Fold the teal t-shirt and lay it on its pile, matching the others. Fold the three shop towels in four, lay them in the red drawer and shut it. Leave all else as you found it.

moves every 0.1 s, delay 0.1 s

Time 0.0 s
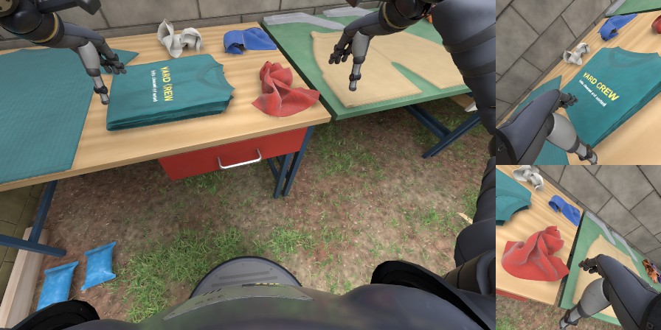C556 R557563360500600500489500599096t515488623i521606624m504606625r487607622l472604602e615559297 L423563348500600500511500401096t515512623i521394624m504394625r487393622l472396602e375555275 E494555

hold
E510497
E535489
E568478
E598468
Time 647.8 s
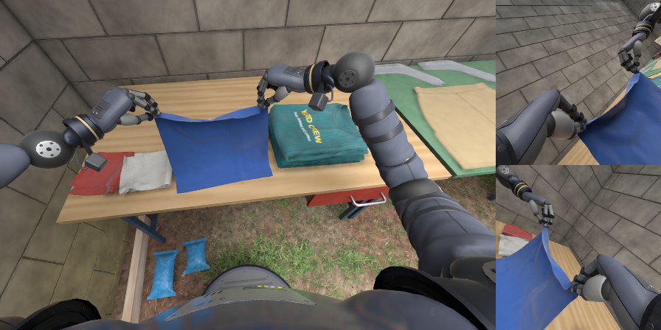C556 R510583359462590523424456547000t516542625i522551625m506547625r490543556l478542551e594599295 L438583349541567562463574444000t515460625i523453625m507448627r490457556l478458551e362551245 E495555

R498516517501502501500 L498515519497498502500
R498516517501502501500 L498516518497498503500
R499516518501502501500 L498516518497498502500
R499516518501502501500 L498515518497498502500
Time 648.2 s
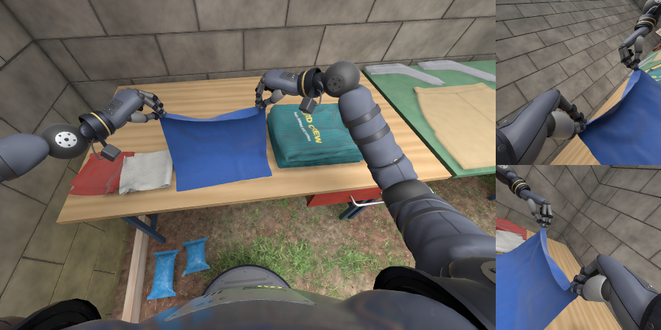C556 R509590367462589525426454549000t516542625i522551625m506547625r490543556l478542551e591601295 L437590357537571559463570439000t515460625i523453625m507448627r490457556l478458551e364550253 E495555

R498515518501502501500 L499514518497498502500
R498514517501503501500 L498513518497498502500
R498513517501503501500 L498513518e507499517
R498513517500503501500 L498513518498499502500e508501518
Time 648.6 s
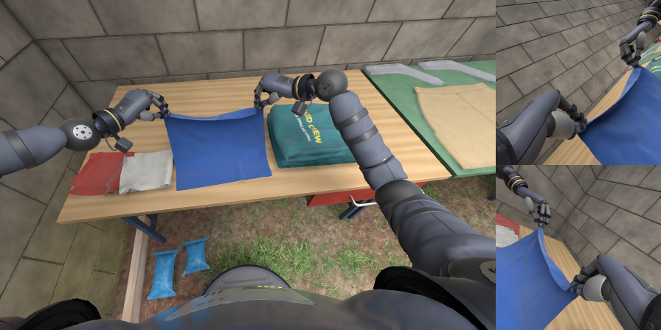C556 R508597375461588527428453551000t516542625i522551625m506547625r490543556l478542551e588603295 L436597365533575557462566435000t515460625i523453625m507448627r490457556l478458551e367550262 E495555

R498512517 L498512518497498502500
R497512517501502501500 L498513517497498501500
R498513517501503501500 L498513517498499501500
R498514517501503500500 L498513518498499502500
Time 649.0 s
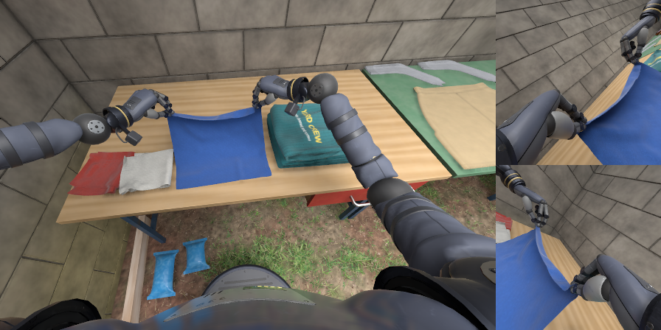C556 R507602382461587529430451553000t516542625i522551625m506547625r490543556l478542551e584604297 L435603373531578554463563432000t515460625i523453625m507448627r490457556l478458551e371551269 E495555

R498513517501503500500 L498513518497498502500
R499512516501503501500 L498512516
R499510513 L498510513498499501500
R499507509500502500500 L498508509
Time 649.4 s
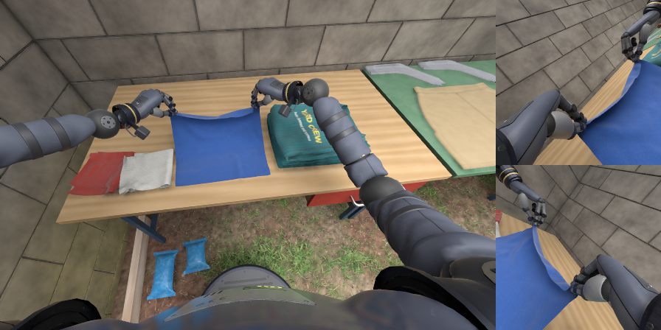C556 R506608390461587531433450555000t516542625i522551625m506547625r490543556l478542551e579604298 L435608381528581552462559429000t515460625i523453625m507447627r490457556l478458551e374554275 E495555

R499504506 L500504507499499501500
R499503503
hold
L499500500
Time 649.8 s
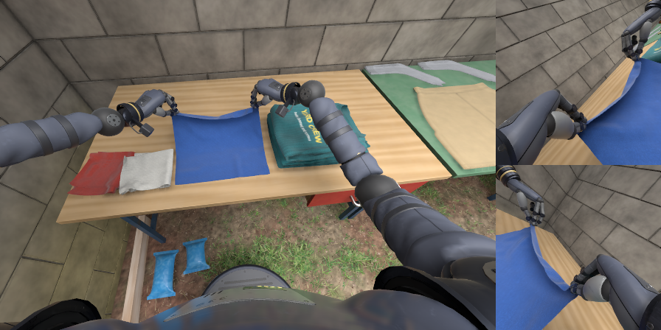C556 R506611393462587532434450556000t516542625i522551625m506547625r490543556l478542551e577604299 L434611384527582551463557427000t515460625i523453625m507447627r490457556l478458551e376555278 E495555

hold
hold
hold
hold
hold
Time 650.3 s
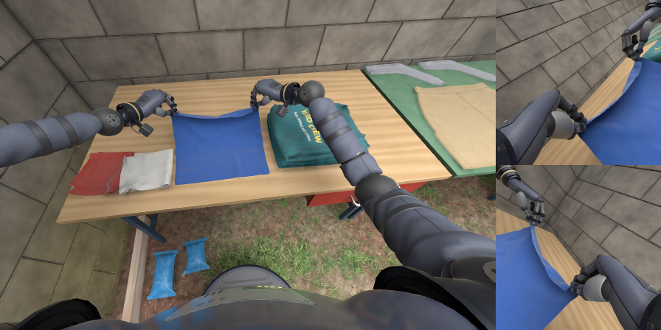C556 R506611393462587532434450556000t516542625i522551625m506547625r490543556l478542551e577604299 L434611384526582551463557427000t515460625i523453625m507447627r490457556l478458551e376555278 E495555

hold
R501500496 L501500496500501500500
R502500492 L502500492499501501500
R502500487499499499500 L502500487498501501500
R502500484499499498500 L502499484498501501500
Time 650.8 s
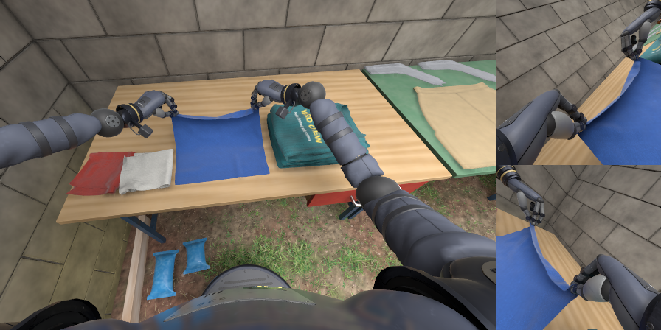C556 R506611392462587532434450556000t516542625i522551625m506547625r490543556l478542551e579605298 L434611382526582550462557427000t515460625i523453625m507447627r490457556l478458551e376554277 E495555

R503500483499499498500 L501501482498501501500
R503501483498499499500 L501501482498502501500
R502501483498499499500 L502502483497502502500
R502502484498499498500 L502502484497501502500
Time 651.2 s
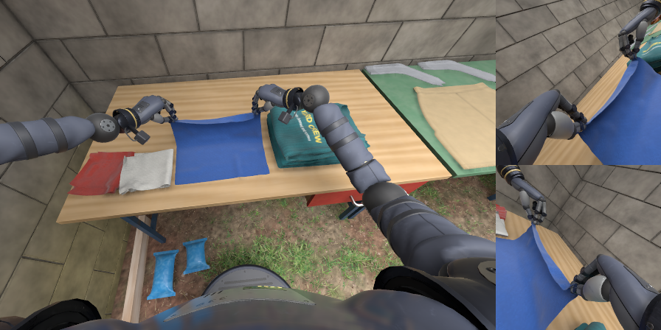C556 R508611384463588530432453556000t516542625i522551625m506547625r490543556l478542551e582606295 L435611375526584547459554426000t515460625i523453625m507447627r490457556l478458551e374548275 E495555

R503503484498498498500 L503502484497501501500
R503505484498498498500 L502504484497502501500
R502507485498499498500 L502506484497502502500
R502507485498499498500 L502508484497502502500
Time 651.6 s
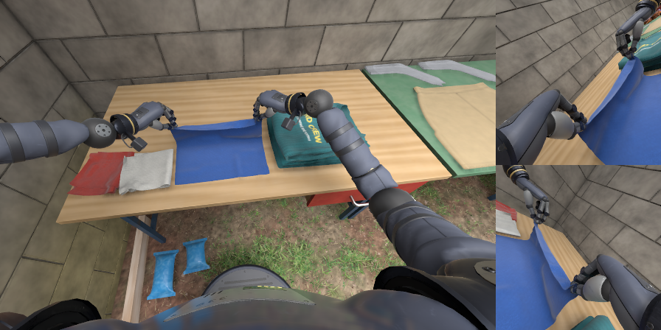C556 R509613377465590527429456556000t516542625i522551625m506547625r490543556l478542551e586608292 L436613367525587543457550425000t515460625i523453625m507447627r490457556l478458551e373543273 E495555

R502508485499499498500 L503508485497502502500
R503509485499499498500 L503508485497502502500
R502509486498498498500 L502509486
R502510487 L502510486498501501500
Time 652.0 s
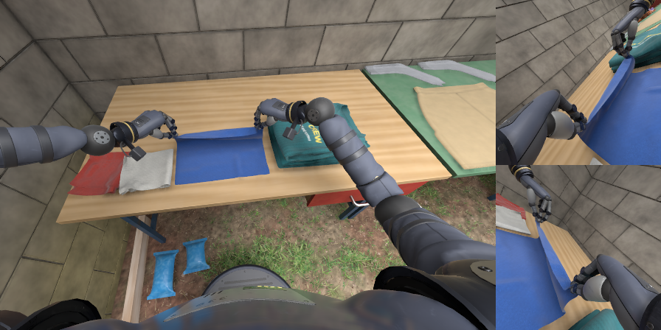C556 R510616370468591524427460556000t516542625i522551625m506547625r490543556l478542551e589609288 L437616360524589538453545424000t515460625i523453625m507447627r490457556l478458551e373540272 E495555

R502510487499499498500 L502512487497501502500
R502511487499499498500 L502511487
R502511487499499499500 L502511487498501501500
R502512487498499498500 L502511487497502501500
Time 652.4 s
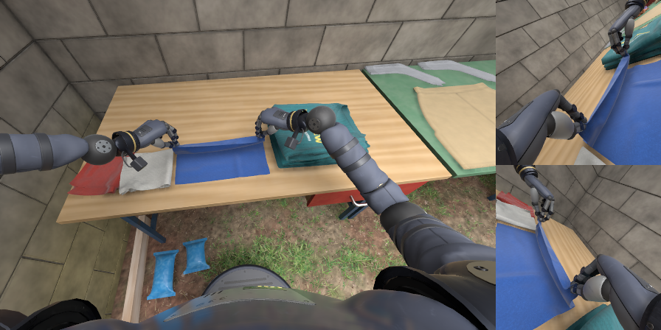C556 R511621364470593522425463555000t516542625i522551625m506547625r490543556l478542551e592611284 L438621354523591536451542423000t515460625i523453625m507447627r490457556l478458551e373540271 E495555

R502511487498499498500 L502511487498502502500e499504499
R502512488498499498500 L501512487498502502500e497507496
R502512488499499498500 L502512487497501502500e499504499
R502511487499499498500 L502511487497501501500e500501500
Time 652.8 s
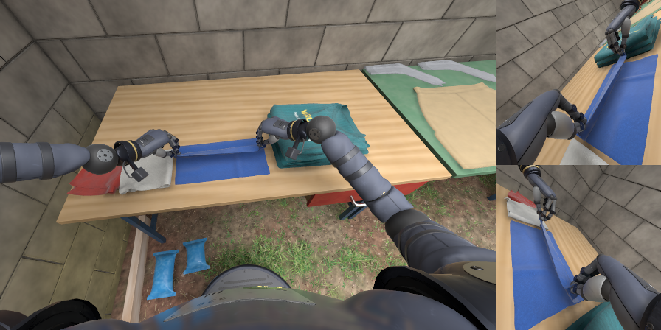C556 R512626359472594519423466555000t516542625i522551625m506547625r490543556l478542551e594612280 L439626348521592532448538424000t515460625i523453625m507447627r490457556l478458551e372541271 E495555

R502510487499499498500 L502510487498502501500
R502511487498498498500 L502511487498502502500
R502510487498498498500 L502510487498501502500
R502510487498499498500 L502509487497501502500
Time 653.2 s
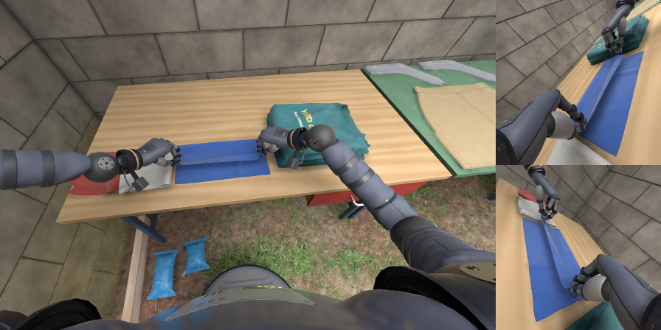C556 R513631353474595517421469554000t516542625i522551625m506547625r490543556l478542551e596613276 L439631342520594528446534423000t515460625i523453625m507447627r490457556l478458551e372542271 E495555

R502509488499499498500 L502508487497502502500
R502507489499499498500 L502507488498502502500
R502505491 L501506491
R501503494499499499500 L500504494499500501500
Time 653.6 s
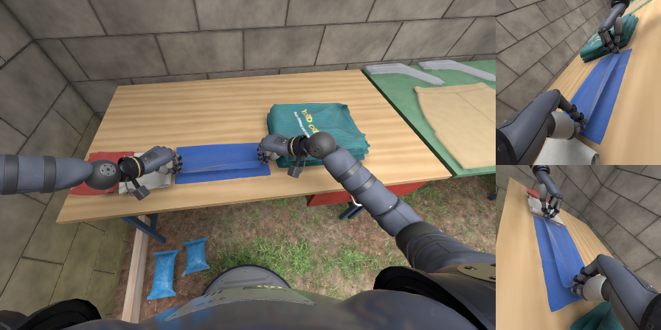C556 R513635348477596515420472553000t516542625i522551625m506547625r490543556l478542551e598613273 L440635337518595524443530423000t515460625i522453625m507447627r490457556l478458551e372542271 E495555

hold
hold
R500500500
hold
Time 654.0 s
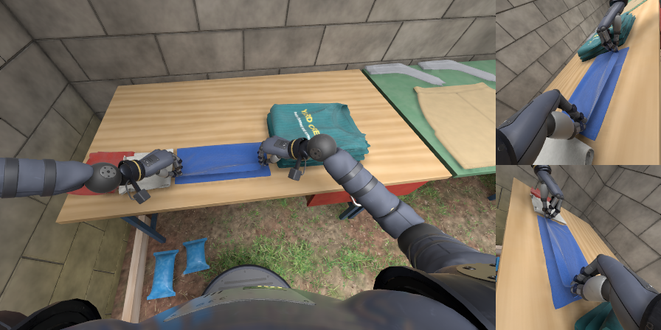C556 R514636346478596514419474552000t516542625i522551625m506547625r490543556l478542551e599613273 L440636335517596523443529423000t515460625i523453625m507447627r490457556l478458551e372542270 E495555

hold
R501501499500501499500 L500500499
R501501498499501498500 L500501498
R500502496498501498500 L500502496500501499500
R501502494498501497500 L500502495501501499500
R501502494498501496500 L500502496
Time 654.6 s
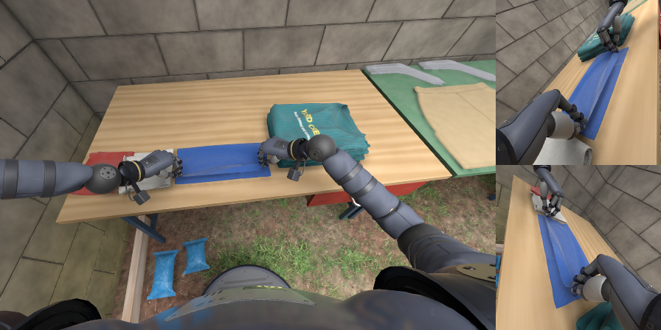C556 R514636345480597513419476554000t516542625i522551625m506547625r490543556l478542551e598613272 L440636334518596523443529424000t515460625i523453625m507447627r490457556l478458551e371543269 E495555

R501502495498501496500e497502499 L501502496501501500500
R501502496498501498500 L501502497
R501502497498500498500 L500502497500500499500
hold
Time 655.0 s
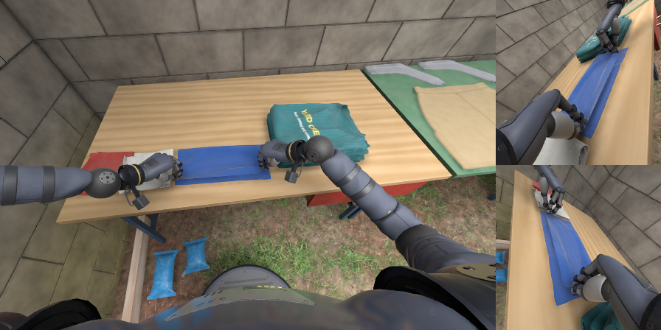C556 R514638343484598511419481555000t516542625i522551625m506547625r490543556l478542551e598614272 L441637333518595524442531425000t515460625i522453625m507447627r490457556l478458551e370545268 E495555

L500501500500500500500
hold
R501500500
hold
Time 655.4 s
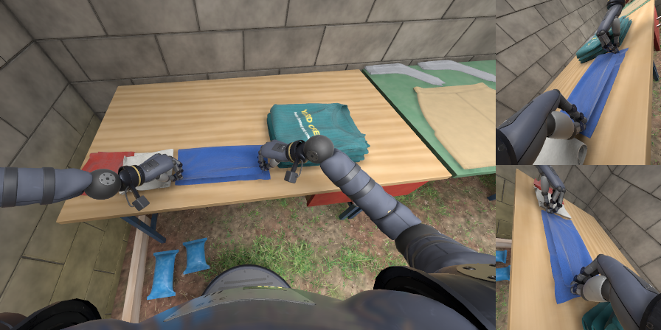C556 R515638342485598510419483555000t516542625i522551625m506547625r490543556l478542551e598614273 L441638332519595524442531425000t515460625i522453625m507447627r490457556l478458551e370546267 E495555

R501500499t502528487i498487494m499490493r500500501l500500501 L499500499t504472487i498509496m498514492r500500501l500501501
R502500498t500506496i501503499m500506498r501497503l501499504 L498499498t502492495i501494500m499499496r500503503l500500503
R503500498t499486499i502516500m501520500r500498506l501498506 L498499497t500513499i501482501m500485499r500502505l501502507
R503499498t499479500i502516501r500499505l500499503 L498499497501500500500t500519500i501480501m501482499r500502508l500501504
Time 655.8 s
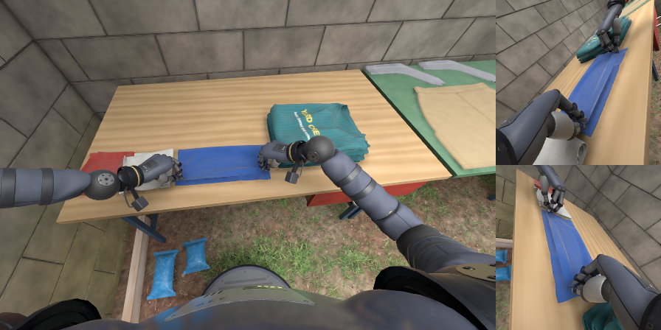C556 R515638342486598510419483555000t517543624i522554625m505552624r490541558l478541554e598614272 L440638332519595524442531424000t515458624i524449625m506445625r490459558l478459553e370546267 E495555

R503499498t498477500i501517500m501519501r500500503l500500502 L498498497t500522501i499483500m501483500l500501502
R503499498t499488500i500508500m500509501r500500502l500500502 L498498498t500510500i499490500m500493500r500500504l500500502
R502499498t500497499m500504500r500500502 L498499498500500499500t500502500m500499500
R502499498t500501500r500500502 L498499497i500499500r500500501
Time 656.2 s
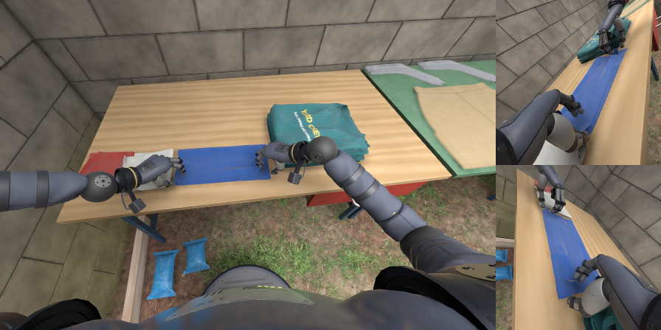C556 R517637341486598510419483555036t515521624i523572626m506572625r490540563l478540557e599613271 L439637331519595525442532425035t515479624i523429625m506428625r490460565l478460558e369546265 E495555

R502499497m500499500r500500502l500500501 L498499497
R503499497r500500502 L499499497501500500500l501501501
L499499498
R501500500l501499501
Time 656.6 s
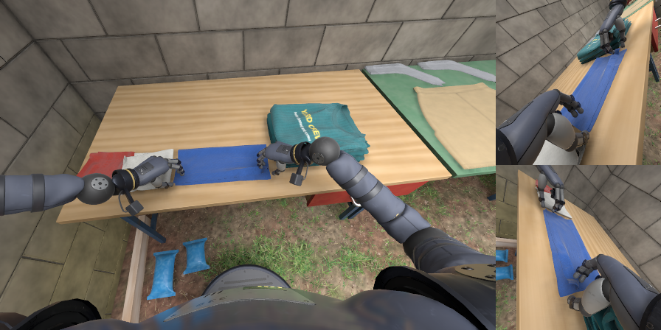C556 R518637340486598510419483555035t515522624i523572626m506571625r490540565l478540559e601613270 L439637330520594526443533425034t515478624i523429625m506429625r490460566l479460559e368547262 E495555

hold
hold
R501497500 L499497500501500499500
R502494499501500501500 L498494499502500498500
R502490498 L498491497503500498500e492508481
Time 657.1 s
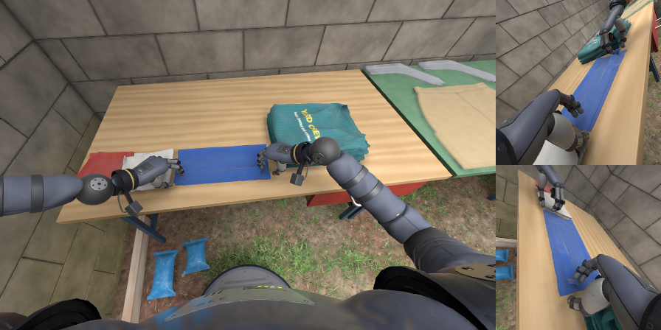C556 R518637340486599510419483555034t515522624i523572626m506571625r490540566l479539560e601613270 L438636330520594527443534425034t515478624i523429625m506429625r490460566l479461559e367547261 E495555

R502488496501500501500 L497489496503500497500
R503488497501500502500 L497489496503501497500
R503490498 L497490498504500498500
R502493499 L498492498503500498500
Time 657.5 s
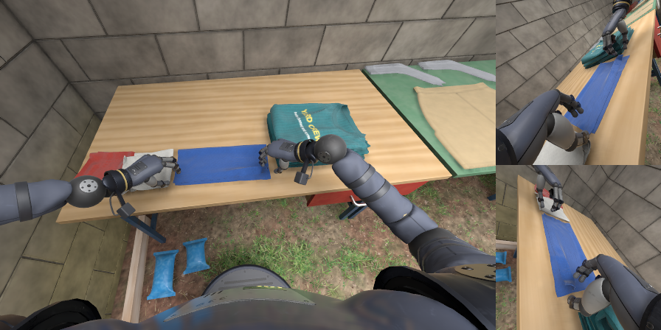C556 R519632339483598511419480555034t515522624i523572626m506571625r490540566l479539560e603611270 L437631328524592531444539427034t515478624i523429625m506429625r490460566l479461559e364551253 E495555

R501495499 L499494499
hold
R500499500 L500499500
hold
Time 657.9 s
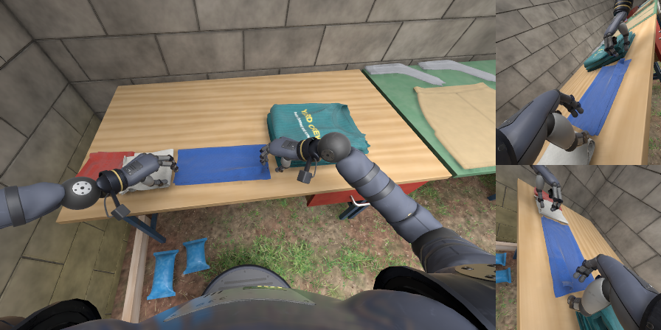C556 R519630338483598511419480555034t515522624i523572626m506571625r490540566l479539560e604611270 L437629328526591533445542428034t515478624i523429625m506429625r490460566l479461559e363552249 E495555

hold
R507491496502502503500t500496500i500504500m500504500 L500492504501502500500
R514481493504505505500t500487500i500512500m500513500 L500484510501505500500
R523473488506507506500t500480500i500520500m500520500 L500476515500508500500
R529468485507509508500t500481500i500518500m500518500 L500472518499510500500
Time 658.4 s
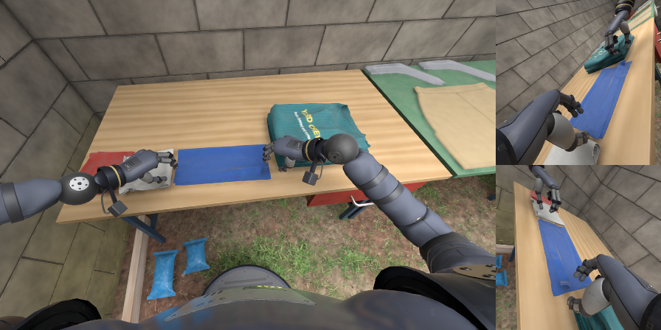C556 R522625337480597515422475557044t515518624i523577626m507576625r490540566l479539560e608609266 L437626330527590533442543431034t515478624i523429625m506429625r490460566l479461559e363551248 E495555

R531471483508510510500e528484455 L500472519500511500500
R532478482508510510500e524483448 L501475518500512500500
R533488481508510508500e519482443 L501481517500511500500
R533497480508510507500e510486437 L503486516500510501500
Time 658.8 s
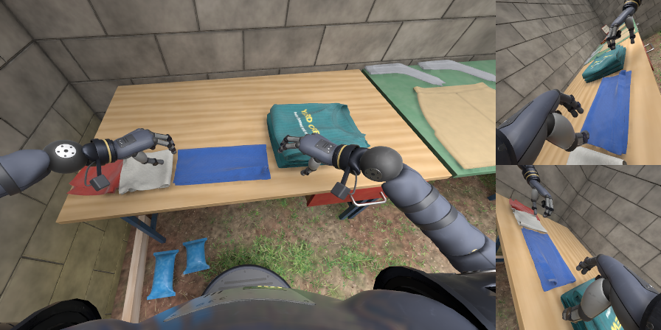C556 R535613331470591530435458564080t515499624i523594626m507594625r490540566l479539560e620602248 L437614338532591527431542441034t515478624i523429625m506429625r490460566l479461559e363554250 E495555

R534504478508509506500e499490431 L506490515499508502500
R536508476508509505500e490489428 L508491515499507502500
R538512474508510504500e491477430 L510492515499508502500
R537514473507510504500e497462442 L512494514498507502500
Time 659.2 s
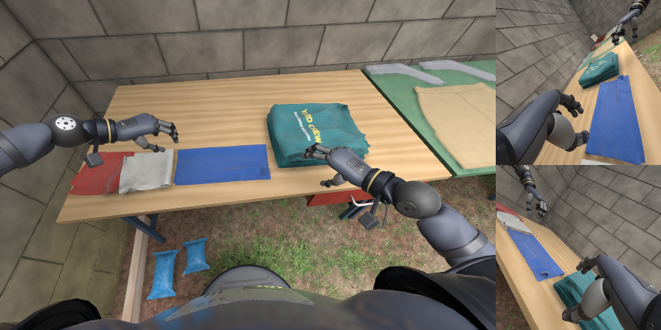C556 R550613322466583545449444566081t515499624i523595626m507594625r490540566l479539560e621596218 L439609345533592522423540450034t515478624i523429625m506429625r490460566l479461559e366554258 E495555

R530512480505508503500e505459464 L511496511499505502500
R525512488503507501500e488490470 L508498508500504502500
R519510490503505501500e462524465 L506499506500503502500
R515507489504504502500e453531466 L505498505499503501500
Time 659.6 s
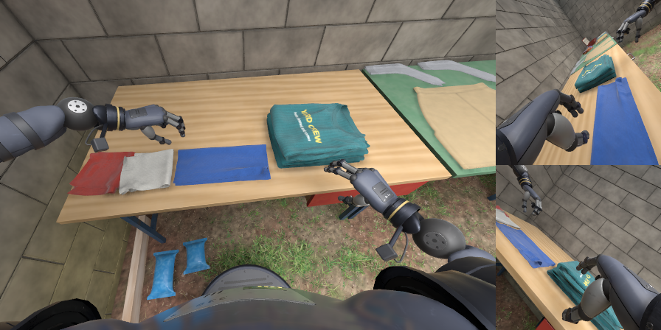C556 R563618313469577555460437566081t515499624i523595626m507594625r490540566l479539560e619584199 L443607349532593517418537457034t515478624i523429625m506429625r490460566l479461559e369553266 E495555

R517508488504504502500e453525471 L506497504499503501500
R525514485505506503500e440528473 L509497507499505502500
R533519483507508504500e432530477 L512497510499507502500
R534520485508509505500e440527489 L512497510499507502500
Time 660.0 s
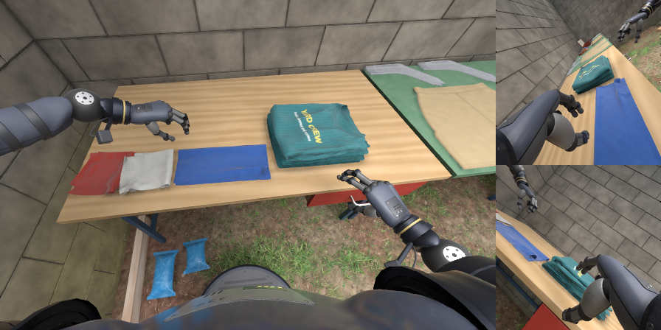C555 R572622308471572563468431565081t515499624i523595626m507594625r490540566l479539560e595598185 L447606352531594514414534461034t515478624i523429625m506429625r490460566l479461559e372552272 E495555

R533521489508509504500e454523500 L510498508499507503500
R531524493506508503500 L508497506499506503500
R530526495505507502500 L507497505499504503500
R530529496505507501500 L507498505499503503500
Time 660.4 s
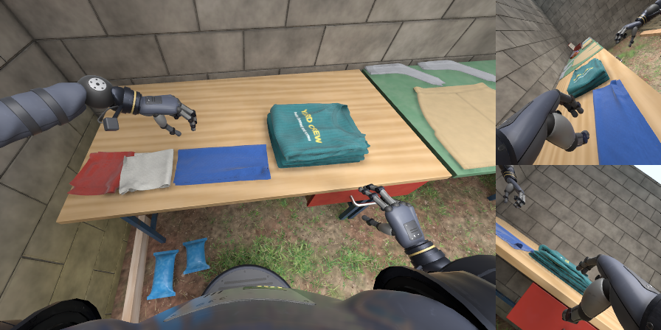C556 R587631303475562574481422559081t515499624i523595626m507594625r490540566l479539560e574608184 L451605355529595509409530470034t515478624i523429625m506429625r490460566l479461559e377551279 E495555

R529532497505507501500 L506499504499503503500
R528535497505506501500e493517520 L506498504499504503500
R527536497504506501500 L505498503499504503500
R524534499504506501500 L504499502500503503500
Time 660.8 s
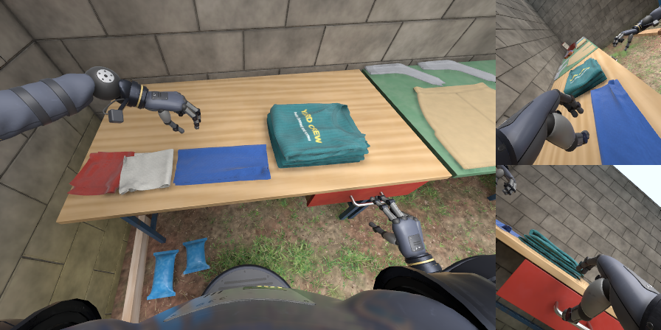C556 R600644302482555581488417554081t515499624i523595626m507594625r490540566l479539560e568617192 L454604357525597507407525475034t515478624i523429625m506429625r490460566l479461559e381550283 E495555

R519530499503505501500 L503500501500503503500
R514523499502504500500 L502500501499502502500
R509516500 L501500501499501501500
R505508500501501500500
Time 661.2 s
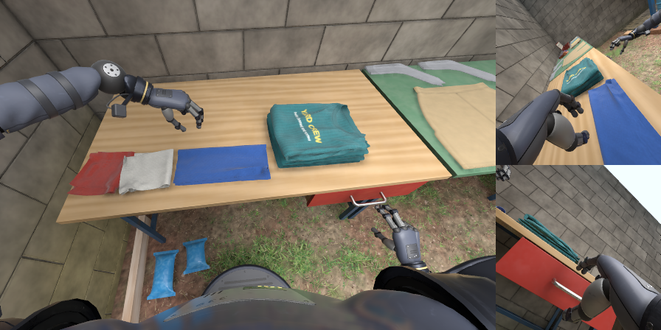C556 R609657301487550585493414550081t515499624i523595626m507594625r490540566l479539560e567623201 L455604358521598505405521478034t515478624i523429625m506429625r490460566l479461559e383549286 E495555

hold
hold
hold
Rt507504501i501504499m500501500
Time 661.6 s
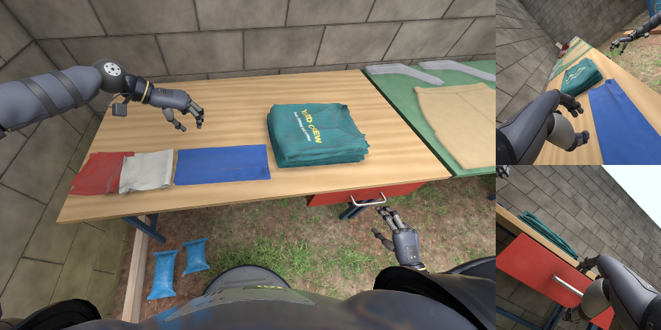C556 R610659302488549586494413549081t515499624i523595626m507594625r490540566l479539560e567624203 L455604358521598504405521479034t515478624i523429625m506429625r490460566l479461559e383549286 E495555

Rt535524499i501513496m500512500r500499508l500500502
Rt555551485i502534485m499532495r498512538l499501517
Rt548572466i502541475m498544487r493556553l492525541
Rt512578454i502529480m498543478r493599524l481568533
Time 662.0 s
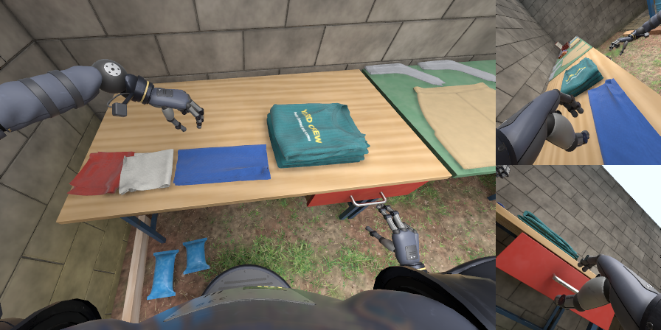C556 R610659301488550586494413549074t551521623i525611621m506609625r490539580l479538565e567624203 L455604358521598504405521479034t515478624i523429625m506429625r490460566l479461559e383549286 E495555

Rt487557463i501513488m499525483r495589492l480580505
Rt481529482i501506493m499509492r499539485l489552488
Rt489508496i500500499m500500499r500509493
Ri499482511m500488509r501496503l501504496
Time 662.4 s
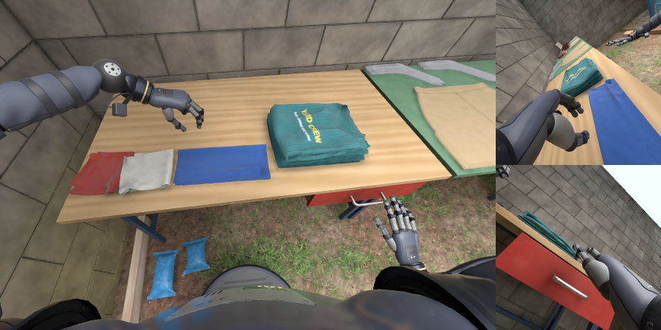C556 R610659301488550586494413549031t562600576i527641600m505650605r483638604l459616592e567624203 L455604358521598504405521479034t515478624i523429625m506429625r490460566l479461559e383549286 E495555

Rt502497502i497457514m500464515r502480509l502493504
Rt505495504i497452503m500447508r503456508l505472509
Rt505495503i498462494m500454498r503454500l506460504
Rt503497502i499481493m500471491r502467493l505466497
